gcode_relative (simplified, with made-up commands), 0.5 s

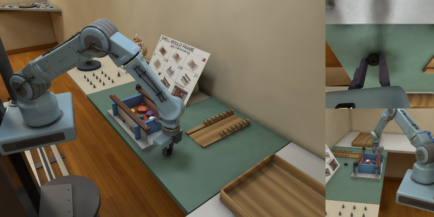R 531 -335 24, 0 1 -100, 89 46 0, 27. Base. Camera 265 -961 657, 29 78 -55, 94 -35 0

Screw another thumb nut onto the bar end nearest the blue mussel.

G91 G1 X-17.9 Y14.3 Z86.6 A0.2 B-0.4 C31.0 S0.0
